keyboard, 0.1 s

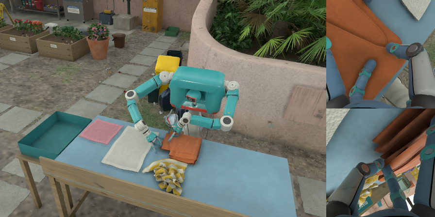R 38 1259 1434, 69 70 -20, 66 -72 -21, 0, tips 0 -2 124, 84 0 118, 0 10 127, -81 0 120. L 131 1246 1561, -46 87 15, -84 -49 26, 26, tips 0 20 123, 96 0 108, 0 -20 123, -95 0 110. Base. Camera 2095, 3 54 84, 100 -5 0

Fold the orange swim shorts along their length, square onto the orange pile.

R> thumb 0 -1 1 L> r1 z4
